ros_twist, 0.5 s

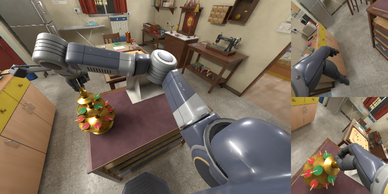R 548 96 1142, 1 1 -100, 100 6 1, 0, tips 31 54 115, 23 57 124, 7 59 124, -10 43 56, -22 42 51. L 430 557 983, 0 0 -100, -100 -9 0, 96, tips 15 12 123, 21 -106 124, 4 -106 125, -13 -107 122, -28 -104 102. Base. Head -25 45. Camera 110 -31 1445, 64 -30 -71, -42 -91 0

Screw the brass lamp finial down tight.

right_twist: {linear: {x: 0.004, y: 0.003, z: 0.000}, angular: {x: 0.00, y: 0.00, z: 0.28}}
right_gripper: {position: 0.000}
right_thumb: {thumb_x: -0.007, thumb_y: -0.041, thumb_z: 0.022}
right_index: {index_x: 0.004, index_y: 0.021, index_z: 0.012}
right_middle: {middle_x: 0.001, middle_y: 0.018, middle_z: 0.013}
right_ring: {ring_x: 0.000, ring_y: 0.000, ring_z: 0.000}
right_little: {little_x: 0.000, little_y: 0.000, little_z: 0.000}
left_twist: {linear: {x: 0.001, y: 0.000, z: -0.001}, angular: {x: 0.00, y: 0.00, z: 0.00}}
left_gripper: {position: 0.096}
left_thumb: {thumb_x: 0.000, thumb_y: 0.000, thumb_z: 0.000}
left_index: {index_x: 0.000, index_y: 0.000, index_z: 0.000}
left_middle: {middle_x: 0.000, middle_y: 0.000, middle_z: 0.000}
left_ring: {ring_x: 0.000, ring_y: 0.000, ring_z: 0.000}
left_little: {little_x: 0.000, little_y: 0.000, little_z: 0.000}
cmd_vel: {linear: {x: 0.000, y: 0.000}, angular: {z: 0.000}}
head: {pan: 0.00, tilt: 0.00}
